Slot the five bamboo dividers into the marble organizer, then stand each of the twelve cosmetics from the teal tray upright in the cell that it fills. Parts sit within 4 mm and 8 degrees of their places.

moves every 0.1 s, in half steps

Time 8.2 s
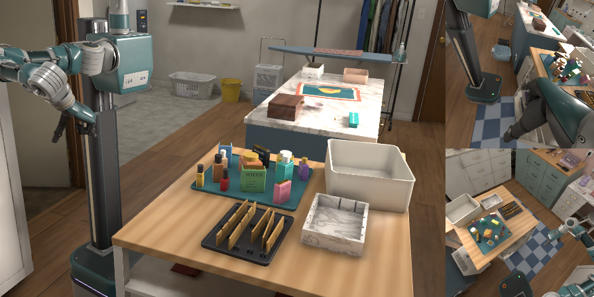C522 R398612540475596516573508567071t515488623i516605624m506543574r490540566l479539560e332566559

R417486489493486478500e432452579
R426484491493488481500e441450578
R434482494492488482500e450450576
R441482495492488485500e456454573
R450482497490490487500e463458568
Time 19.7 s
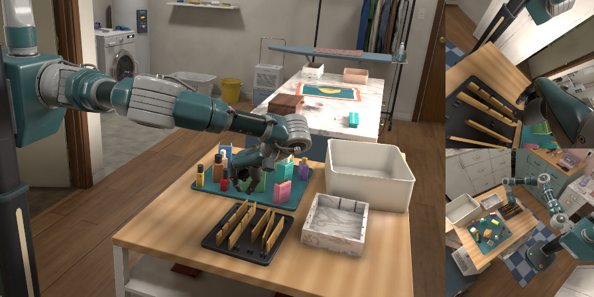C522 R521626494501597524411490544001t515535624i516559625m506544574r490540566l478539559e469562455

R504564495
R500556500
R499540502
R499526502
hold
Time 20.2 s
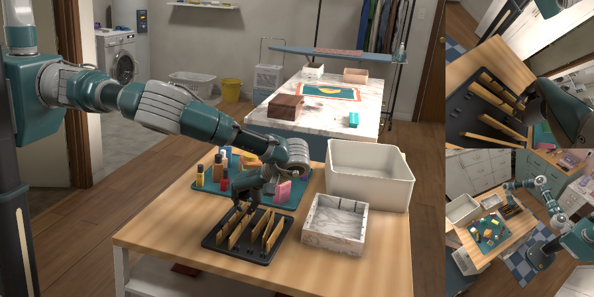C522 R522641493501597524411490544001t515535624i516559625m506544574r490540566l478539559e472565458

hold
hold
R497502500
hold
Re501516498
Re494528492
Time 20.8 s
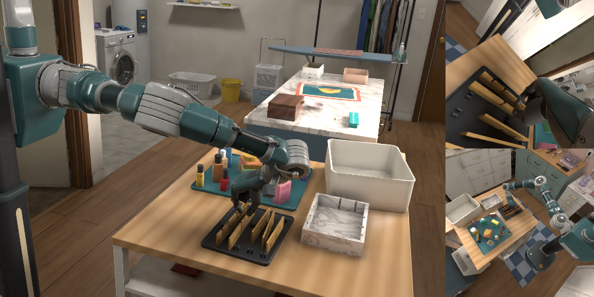C522 R522641493502597524410491543001t515535624i516559625m506544574r490540566l478539559e472566458

Re494540489
R496502502
hold
R496502502500500500500
R497502503
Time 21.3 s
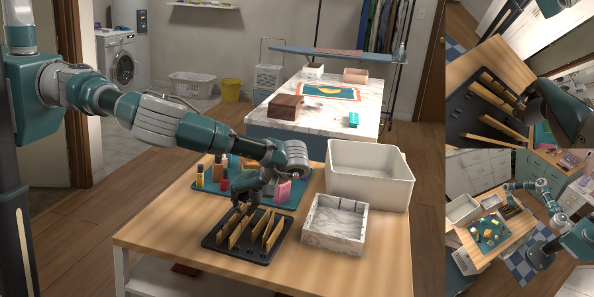C522 R522641493502597524410491544001t515535624i516559625m506544574r490540566l478539559e470571456

Re485588493
Re482606493
Re486598501
R497504503
hold
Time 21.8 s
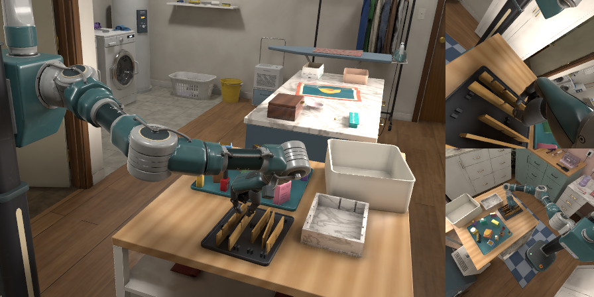C522 R522641493502597524410491544001t515535624i516559625m506544574r490540566l478539559e467587454

hold
hold
R502506501
R503514503e512490508
R502522501502498501500e515488510
R499524502e509488508
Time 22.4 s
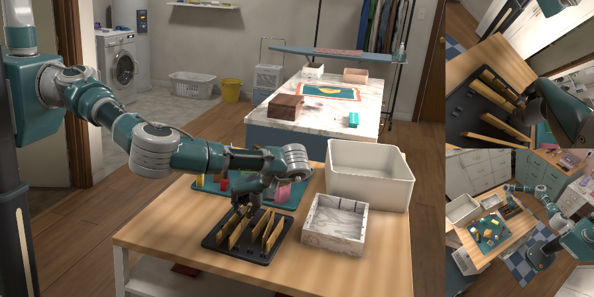C522 R522644493501597524410490543001t515535624i516559625m506544574r490540566l478539559e468586455

R499518502
R499512502t500502500i500497500
Rt500504500i500495500
hold
Rt500504500i501495500
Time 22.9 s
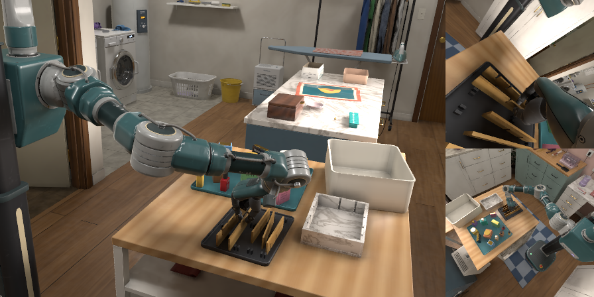C522 R522646493501597525410490543000t515538624i516555626m506543574r490540566l478539559e469586456

Rt500504500i501495499
Rt501503499
Rt501507497i501492496m500500498r500500498l501500498
Rt501511495i502489495m500500497r500500497
R499500502t501511496m500500497l501501497
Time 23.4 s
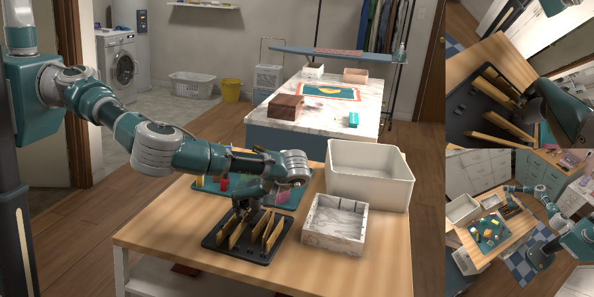C522 R522646493501597525410490543000t515539624i517553625m506544573r490540564l479539558e469586456

R499490502m500500497r500500497
R499474502498502499500m500500497r500500497l501500498
R500454500498506499500m500500497l500500498
R504440501500512500500m500500497r500500497l500500498e498464493
R514446502500526500500e498468493
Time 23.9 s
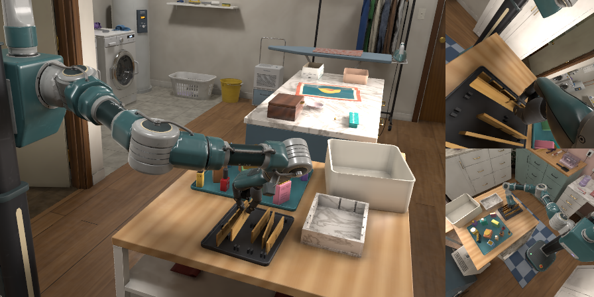C522 R523638493503597524412491547000t515539624i517553625m506544568r490540561l479540555e468582454

R526462504500542500500m500500497r500501497l500501498e494480492
R534480503502556501500e489500491
R540494503502564501500m500500497r500501498l500501498
R543500505500568500500e479520487
R541502504500568500500m500501498r500501498l500501498
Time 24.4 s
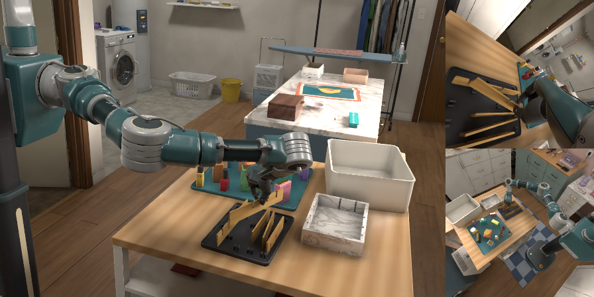C522 R533632494513597520445490583000t515539624i517553625m506544564r490541557l478541552e464582451

R540502505500568500500
R540502505500570500500
R542502507498570499500t502510497r499502499
R543502505500568497500
R543500505500568497500
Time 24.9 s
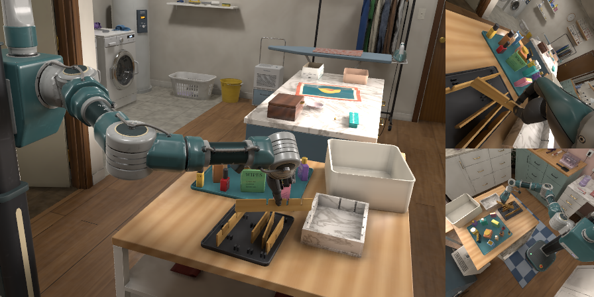C522 R545632494522597509503490599000t516539624i517553625m506545563r490543555l478542550e457583446

R544500507500568497500
R544500507498568499500
R544502507498568499500
R543500505498566499500
R540500505500564497500
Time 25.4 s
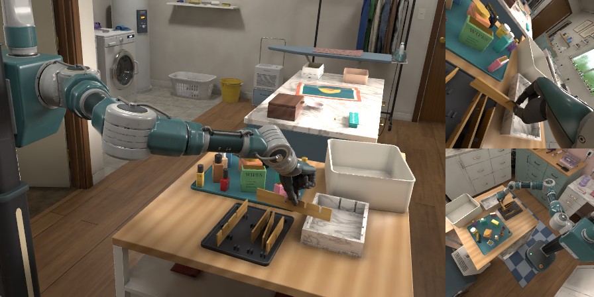C522 R556632494523597495559490580000t516539624i517553625m506545563r490543555l478542550e458571446

R538500508500556497500
R532500509500550497500e548406552
R530500508498546499500e548422557
R530502508498548499500
R535502509500554500500
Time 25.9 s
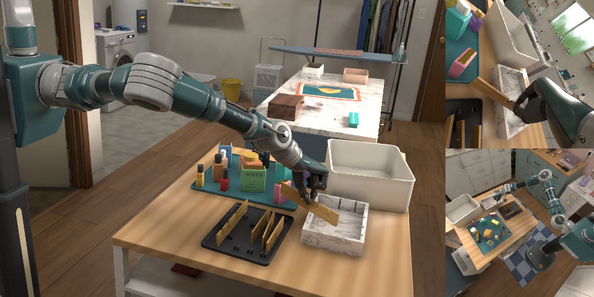C522 R565632495519597485589490545000t516539624i517553625m506545563r490543555l478542550e469551457

R537502506501560498500
R541500504500564497500
R546500505498568499500
R546500505498570499500
R543502505498566499500
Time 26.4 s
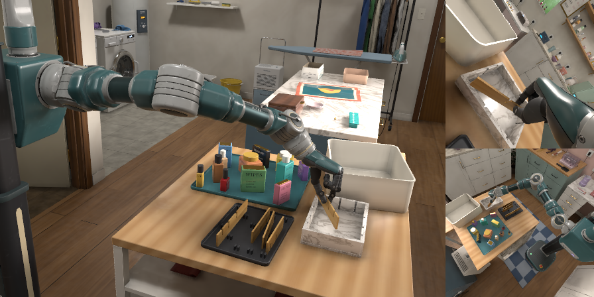C522 R577632496508597477599489490000t516539624i517553625m506545563r490543555l478542550e480559468

R537502503498560499500
R528504501500548500500
R516506500500530500500
R506506500500514500500
hold
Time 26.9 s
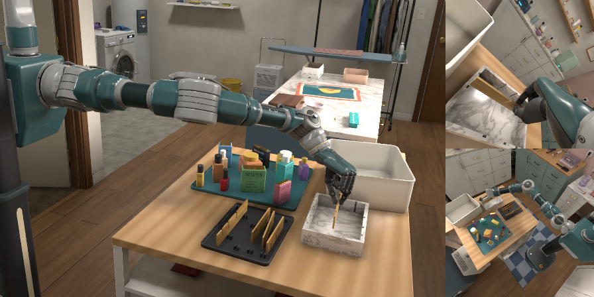C522 R584633496500597476589489456000t516539624i517553625m506545563r490543555l478542550e489567480

R497502500498502499500
hold
hold
R496508499499500502500
R496516499500502503500t502511496i501491497
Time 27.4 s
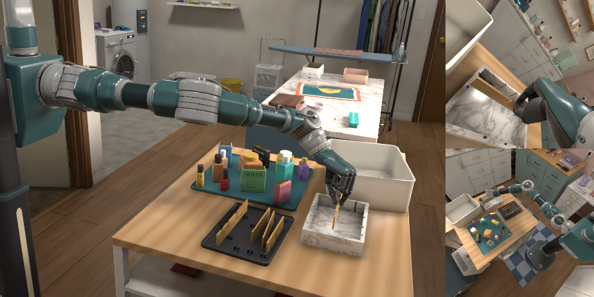C522 R584634496499597475589489455000t516539624i517553625m506545563r490543555l478542550e489567481

R496518499
R497514500
R497514500
R497514500
R497512500
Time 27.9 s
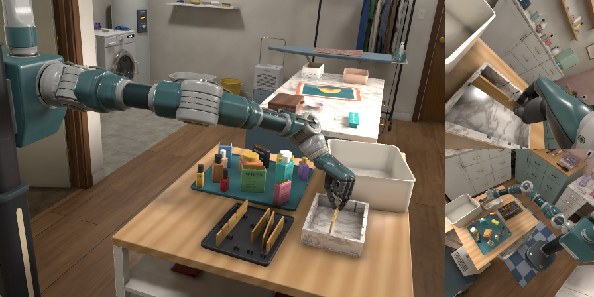C522 R583638496498597475588490454000t515540623i517554626m506545563r490543555l478542550e490568483

R497510500t503509497i502489496
hold
hold
R496500502
R496496502
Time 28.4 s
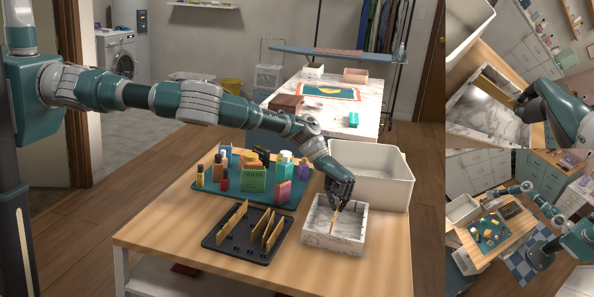C522 R583638496498597475588490454000t516540623i518554626m506545563r490543555l478542550e490569483

R497492500
R497490500
R497492500
hold
hold
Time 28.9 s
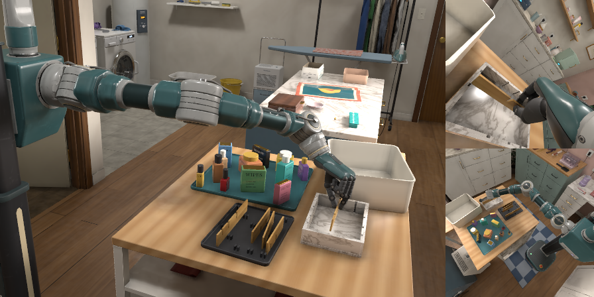C522 R583637496498597475588490454000t516540623i518554626m506545563r490543555l478542550e490568482

hold
hold
R496498499
R493498499
R490498499
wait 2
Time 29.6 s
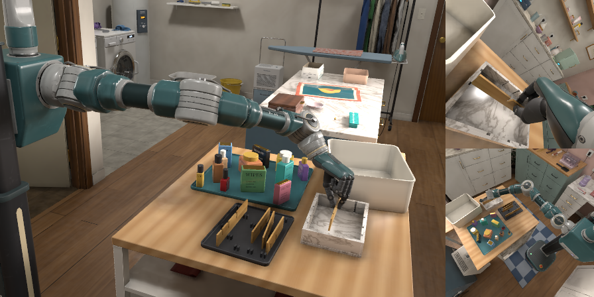C522 R582636496498597475588490455000t516540623i518554626m506545563r490543555l478542550e489568481

hold
R498500499497496495500
R498500499494494489500
R497502500
R497506500498498496500
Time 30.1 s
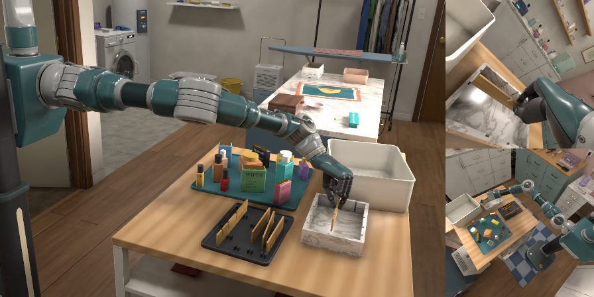C522 R583636496504596472589484457000t516540623i518554626m506545563r490543555l478542550e489567480

R499508502
R497508500
R497512500
R497516500
R497512500
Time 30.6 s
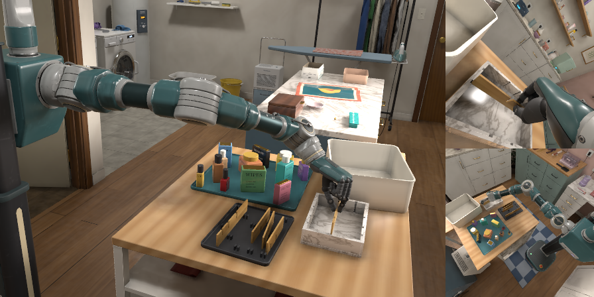C522 R583639496504596472589484458000t516540623i518554626m506545563r490543555l478542550e489567481

hold
hold
Rt503508497i501488495
R497498497
R497492497
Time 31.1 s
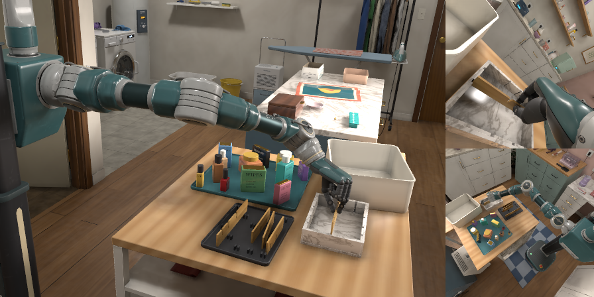C522 R583640496504596472589484458000t517539624i518553625m506545563r490543555l478542550e489567481

R497486500
R497480500
R497482500
R497488500
R497496500t502510497i500490496
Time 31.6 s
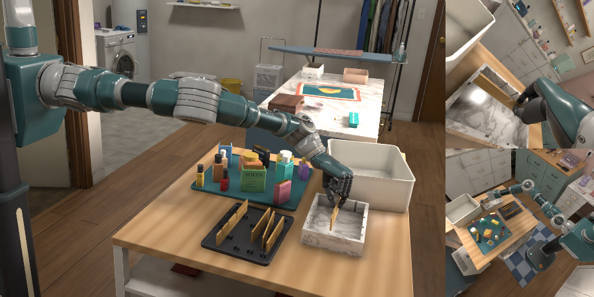C522 R583636496504596472589484458000t517539624i518553625m506545563r490543555l478542550e488566480

hold
hold
R500500500505496507500
R501500498509492511500
R500502500
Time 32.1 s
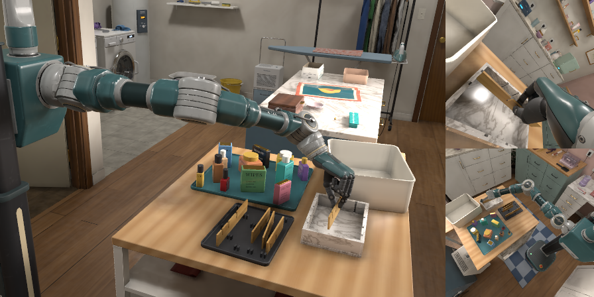C522 R583636496501597475591489460000t517539624i516553625m506545563r490543555l478542550e488566480

R497506497
R496508502500498500500
R497510500
R497512500
R497516500
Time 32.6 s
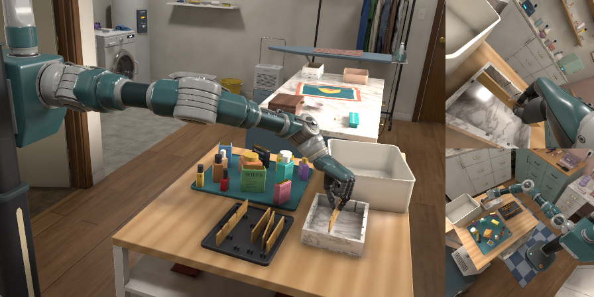C522 R583638496500597476592490461000t517539624i516553625m506545563r490543555l478542550e489567480

hold
R497508500
hold
hold
R497500500
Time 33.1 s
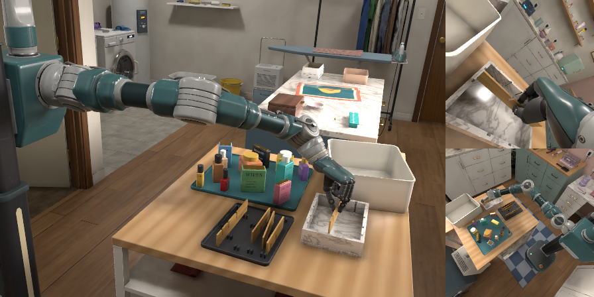C522 R583639496501597476592490461000t517539624i516553625m506545563r490543555l478542550e489567481

R497496500t501510497i502490496
R497492500
R497490500
hold
hold
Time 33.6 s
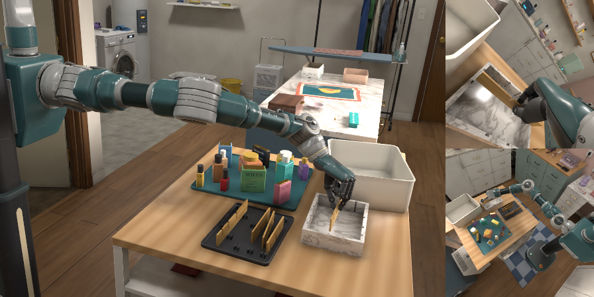C522 R583637496501597476592490461000t517539624i517553625m506545563r490543555l478542550e488567480

Rt499510496
hold
R497498500
R496496502503494503500
R494496500506488505500
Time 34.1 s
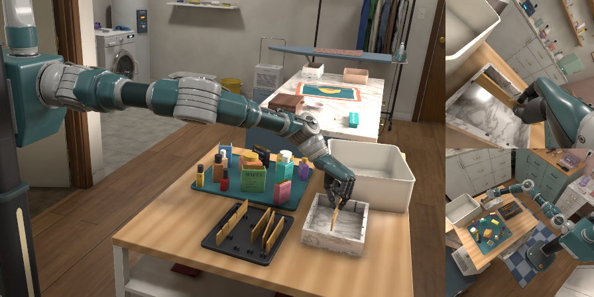C522 R583637497500597477592491462000t516539624i517553625m506545563r490543555l478542550e488566480

R496498499505490504500
R497502497
R497508500
R497510500
R497514500
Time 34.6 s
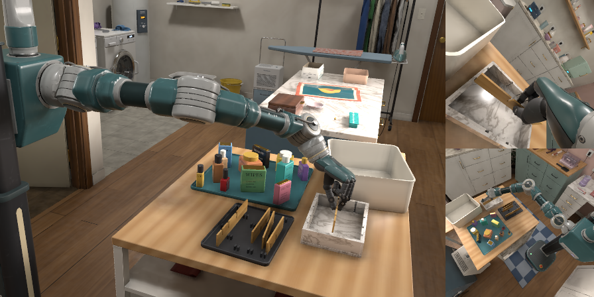C522 R583638497499598479594493466000t516539624i517553625m506545563r490543555l478542550e488566479

R498514499
R497512500
hold
hold
hold
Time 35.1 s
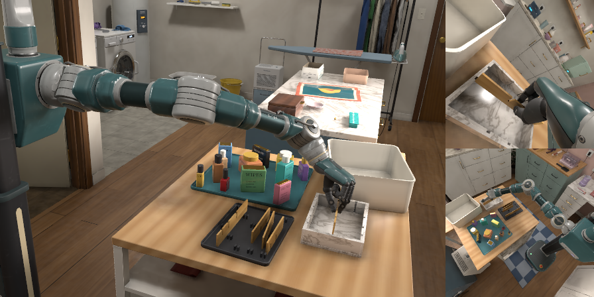C522 R583640496499598479594493466000t515540623i517554625m506545563r490543555l478542550e488566480

R497500500
R497496500
R497492500
R496490502
R496492502
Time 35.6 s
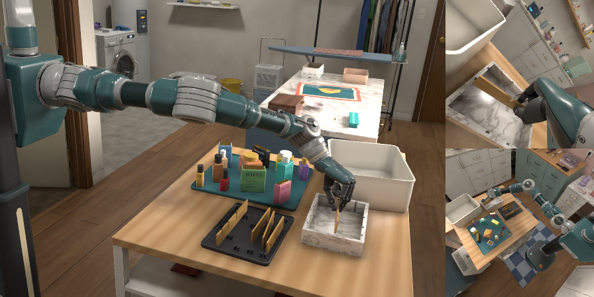C522 R583638496499598479594493466000t515540623i517554625m506545563r490543555l478542550e488566479

hold
hold
hold
R498496499
R496492499t502509497
R496494499
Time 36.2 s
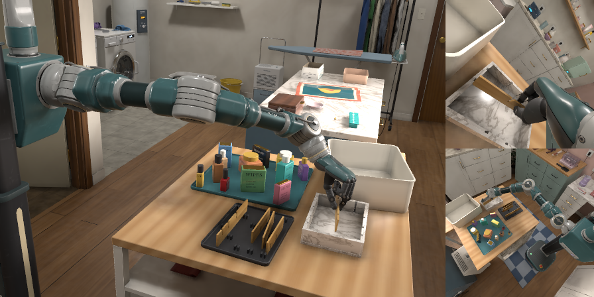C522 R583637496499598479594493466000t515540623i517554625m506545563r490543555l478542550e488566479

hold
hold
hold
hold
R499502502501510493500
R497504503502518489500
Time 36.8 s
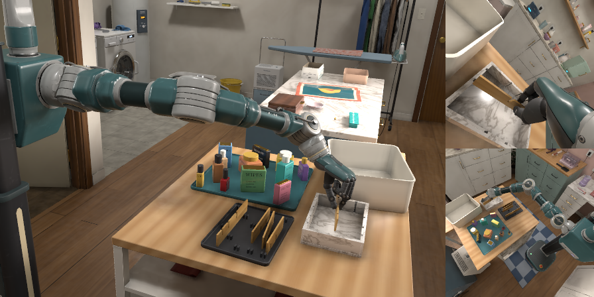C522 R583637496500598479593492464000t515540623i517554625m506545563r490543555l478542550e488566479

R497504503499514492500
hold
hold
hold
R496502499501502498500
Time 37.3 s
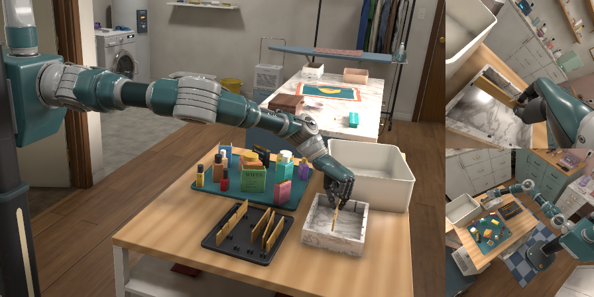C522 R583638497503598479590488458000t515540623i517554625m506545563r490543555l478542550e488566480

R496504499
R496506499501502498500
R496508499
R497512500
R497516500
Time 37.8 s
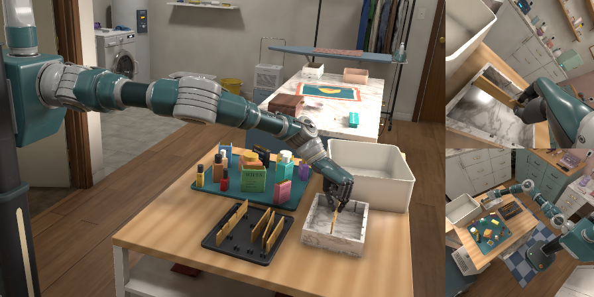C522 R583640497503598480589488457000t515540623i517554625m506545563r490543555l478542550e488566480

R497512500
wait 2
R496500499
R496504499
R498510499
R497512500
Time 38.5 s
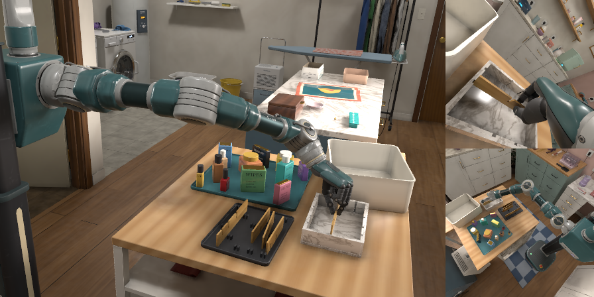C522 R583642496503598479589488457000t515540623i517554625m506545563r490543555l478542550e489567481

R497512500
R497512500t503509497
R497512500
hold
hold
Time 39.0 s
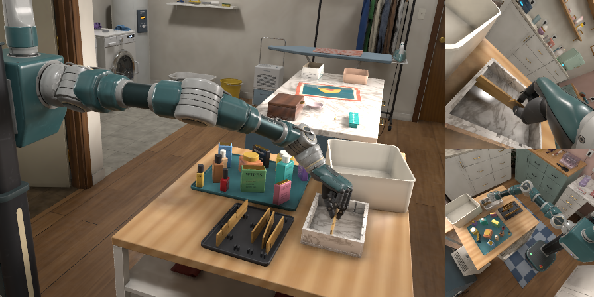C522 R583645497503598480589488457000t516540624i517554625m506545563r490543555l478542550e489568482

hold
R497502500
R497508500499500502500
R497512500
R497512500
R498512499
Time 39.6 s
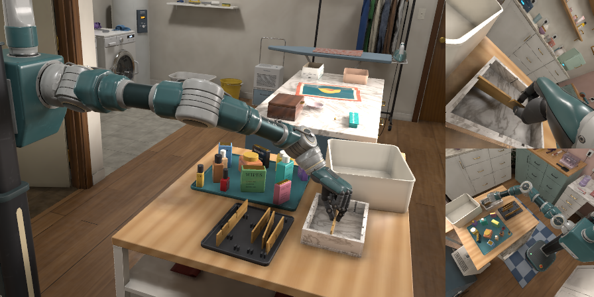C522 R583647497502598479590489457000t516540624i517554625m506545563r490543555l478542550e490569483

R497512500
R497512500
R497510500
R497512500
R497500500
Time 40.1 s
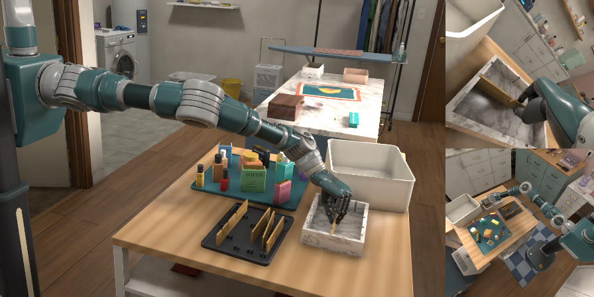C522 R583649497503598479589488457000t516540624i517553625m506545563r490543555l478542550e490570484

hold
hold
hold
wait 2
Rt501505498i501494498
Rt500501500i500499500
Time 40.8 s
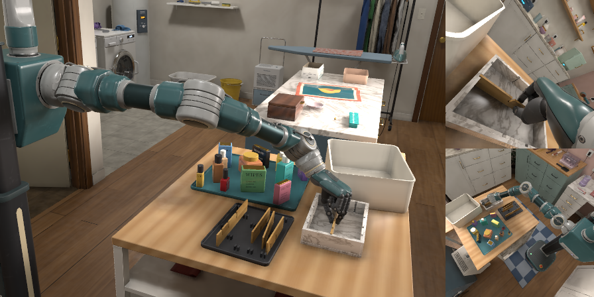C522 R583648497502598479590489457000t516539624i517554625m506545563r490543555l478542550e490569484

Rt500499500i500501500
Rt500499500i500502500
Rt500498500i500502500
Rt500498500i499503500
Rt500497500
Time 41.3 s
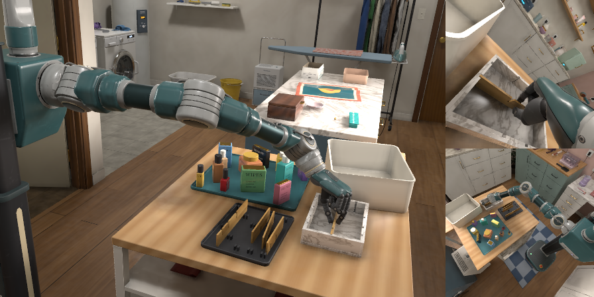C522 R583648497502598479590489457000t516536624i516557625m506545563r490543555l478542550e490569484

Ri499504500m500499505r500499502l500499501
Rt500498500m500499504r500498506l501498505
Rm500498505r500498505l500498504
R497496500m500500506r500498507l501498506
R497484500t500499500i500501500l500500503
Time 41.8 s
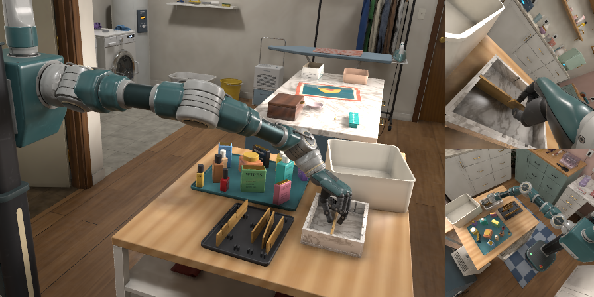C522 R583648497502598479590489457002t516534624i516560625m506543570r490540563l478539556e490569483

R496468499m500501504r500499504l500500503
R496450499m500500502l500500502
R486448498i500499500m500500502r500500502l501499502
R467462501499500502500t500505499i501494498m499500500r500501500l501500500
R441478502499502502500t500499500i500499500m500500501r500500501l501500501
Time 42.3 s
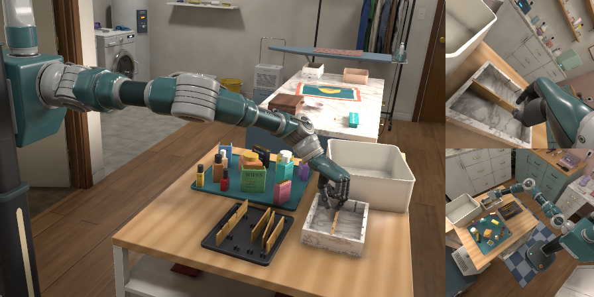C522 R579637497502598478590489457000t516535624i516558624m506543573r490540566l479539559e487565478

R411492503499502502500t500503499i500497499m500500499r500500499l501500500
R388498501499502502500t500506498i500495498m500500497r500500497l500500498
R377502502497504503500t500509497i501491497m500500497l500500497
R374504503m500500497r500500497l501500497e460464458
R374504503499502504500t500504499m500500497r500500497l501501498e459468459
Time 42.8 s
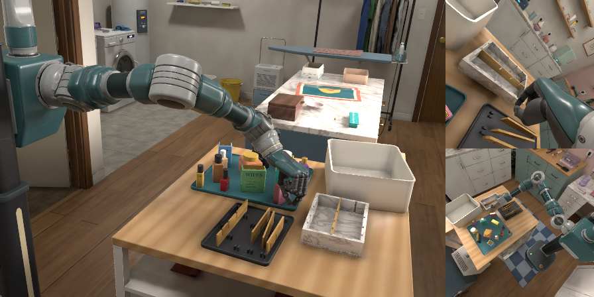C522 R550636497501597477589488455000t515540622i517552623m506543570r490540562l479539556e478553466

R374504503498502506500t500494503i499507503m500500504r500500503l500500503
R374504503498504506500t500496502i499505502m500500504
R380510502t500495502i499506502m500499503r500501503
R392518503497504503500m500500501r500500501
R416524502r500500501
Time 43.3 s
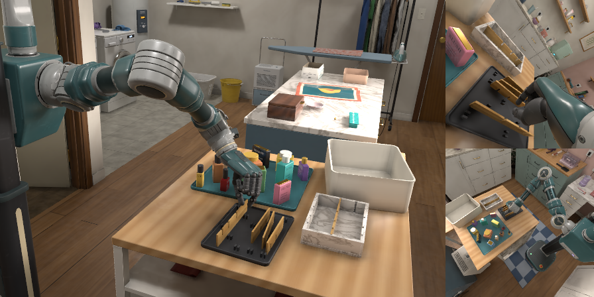C522 R520638498498597475588489453001t515535624i516558625m506543574r490540566l479539559e469546460

R448526503
R473522501
R487512502500500503500
R496504502
hold
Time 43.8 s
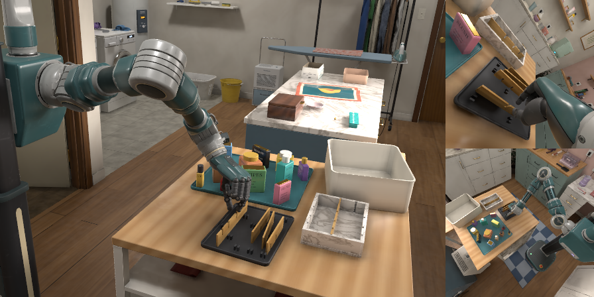C522 R515641498497597475588491453001t515535624i516559625m506543574r490540566l479539559e470546460

hold
hold
hold
R499504502
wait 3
R498508499
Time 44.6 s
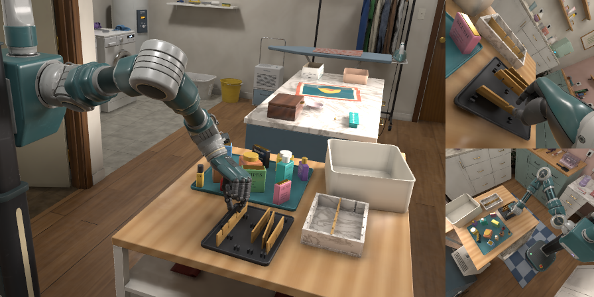C522 R516642498497597475588491453001t515535624i516559625m506543574r490540566l479539559e470546460

R500514497
R498522499
R497524500
R499520502
R500512500t500503500i500498500
